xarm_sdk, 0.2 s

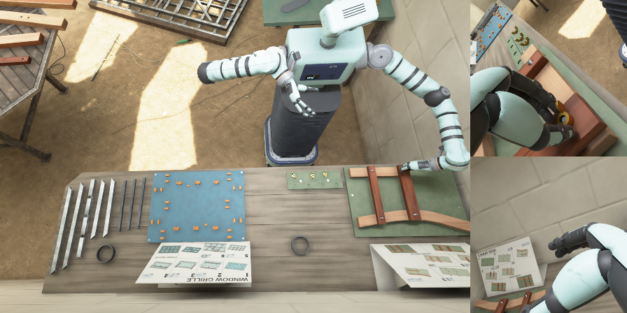R 375 -115 1337, 23 91 -35, 97 -25 -1, 81, tips 13 -10 103, 18 89 104, 3 90 105. L 512 390 936, 0 -1 -100, 4 100 -1, 16, tips 17 -24 105, 19 -54 106, 5 -52 105. Base. Camera 879 -361 2136, -36 -4 -93, 1 100 -5
right.set_servo_cartesian([375.3, -115.3, 1336.6, -179.0, -69.8, 74.8])
right.set_gripper_position(850)
right.move_thumb(12.6, -10.4, 103.3)
right.move_index(17.8, 89.0, 104.3)
right.move_middle(3.4, 89.6, 105.3)
left.set_servo_cartesian([511.6, 389.7, 936.0, -179.6, 0.1, 177.4])
left.set_gripper_position(168)
left.move_thumb(17.0, -24.3, 105.2)
left.move_index(19.4, -53.5, 105.8)
left.move_middle(5.4, -52.1, 104.9)
base.move(0.0, 0.0, 0.0)

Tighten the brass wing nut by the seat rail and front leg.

right.set_servo_cartesian([375.8, -115.8, 1336.4, -178.9, -69.8, 74.7])
right.move_thumb(12.6, -10.3, 103.3)
left.set_servo_cartesian([512.8, 387.8, 936.2, -179.5, 0.0, 168.9])
left.set_gripper_position(135)
left.move_thumb(11.0, -27.3, 104.2)
left.move_index(19.7, -52.7, 105.7)
left.move_middle(5.4, -52.3, 105.0)
base.move(-0.1, 0.1, 0.0)
